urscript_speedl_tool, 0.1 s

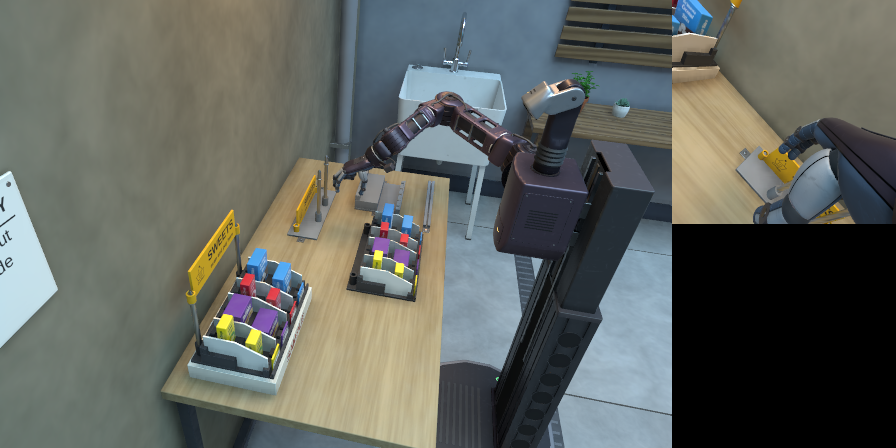R 72 773 1254, -12 99 1, -99 -12 5, 59, tips 13 5 105, 20 75 106, 5 78 105, -8 33 55, -18 33 50. Base. Camera 965, 2 58 81, 100 -4 0

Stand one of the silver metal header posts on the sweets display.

speedl(in_tool([-0.162, 0.197, -0.051, 0.06, -0.08, 0.26]), a=5)
rq_move(137)
set_thumb([0.000, 0.033, 0.001])
set_index([0.000, -0.039, 0.002])
set_middle([0.000, -0.033, 0.000])
set_ring([0.000, 0.000, 0.000])
set_little([0.000, 0.000, 0.000])
set_base([0.000, 0.000, 0.00])
